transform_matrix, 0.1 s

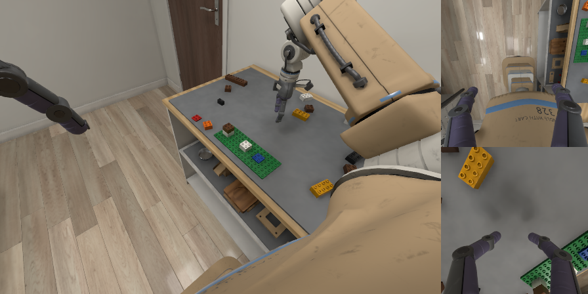R 400 -577 68, 1 0 -100, -69 72 0, 48, tips 0 -32 146, 0 32 147. L 278 51 399, 0 0 -100, 0 -100 0, 126, tips 0 75 146, 0 -74 147. Base. Head -38 48. Camera 87 -51 511, 53 -41 -74, -62 -79 0
right matrix: -0.722 -0.692 0.006 0.400 -0.692 0.722 0.003 -0.577 -0.006 -0.002 -1.000 0.068; gripper: 0.048; thumb: 0.000 -0.032 0.146; index: 0.000 0.032 0.147
left matrix: 1.000 0.000 -0.001 0.278 0.000 -1.000 0.002 0.051 -0.001 -0.002 -1.000 0.399; gripper: 0.126; thumb: 0.000 0.075 0.146; index: 0.000 -0.074 0.147
base: 0.000 0.000 0.000
head: -0.663 0.836

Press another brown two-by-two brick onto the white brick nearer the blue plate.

right matrix: -0.722 -0.692 0.005 0.399 -0.692 0.722 0.002 -0.577 -0.005 -0.002 -1.000 0.068; thumb: 0.000 -0.032 0.145
left matrix: 1.000 0.000 -0.002 0.278 0.000 -1.000 0.002 0.051 -0.002 -0.002 -1.000 0.399
base: 0.011 -0.001 0.000
